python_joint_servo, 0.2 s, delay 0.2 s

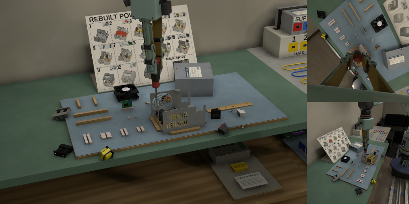R joints -37 55 48 1 79 15, 838 615 217, -3 0 -100, 38 -92 -1, 30. Torso joints 67. Base. Camera -223 1558 816, 67 -59 -46, -67 -74 -3
arm.servo_j([-0.646, 0.951, 0.841, 0.014, 1.373, 0.253])
arm.gripper.move(0.030)
torso.move(0.067)
base.move(0.000, 0.000, 0.000)

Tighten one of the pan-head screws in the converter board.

arm.servo_j([-0.654, 0.956, 0.832, -0.003, 1.381, -0.402])
arm.gripper.move(0.021)
